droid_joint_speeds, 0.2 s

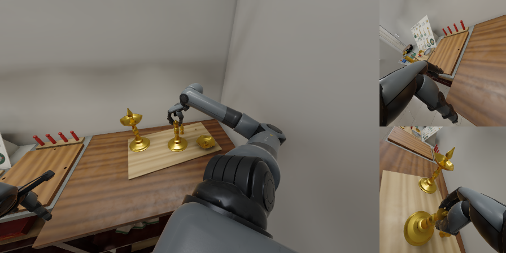R joints -33 66 42 112 80 -69 -7, 407 -581 189, -2 0 -100, 100 4 -2, 26, tips 17 26 123, 25 68 125, 6 69 124, -13 40 58. L joints 83 40 -75 87 -124 71 -110, 606 -18 159, 0 0 -100, -100 0 0, 96, tips 17 13 122, 29 -106 123, 6 -107 125, -18 -107 121. Torso joints 711. Base. Head -65 38. Camera 87 -79 619, 33 -72 -61, -91 -42 0

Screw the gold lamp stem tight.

[0.04, -0.18, -0.35, 0.56, -1.74, -0.28, 2.67, 0.88, 0.001, 0.015, -0.005, 0.000, -0.007, -0.001, 0.000, -0.007, -0.001, 0.000, 0.000, 0.000, 0.00, 0.00, 0.00, 0.00, 0.01, 0.00, 0.00, 0.00, 0.000, 0.000, 0.000, 0.000, 0.000, 0.000, 0.000, 0.000, 0.000, 0.000, 0.000, 0.000, -0.004, 0.000, 0.000, 0.00, 0.00, 0.00]
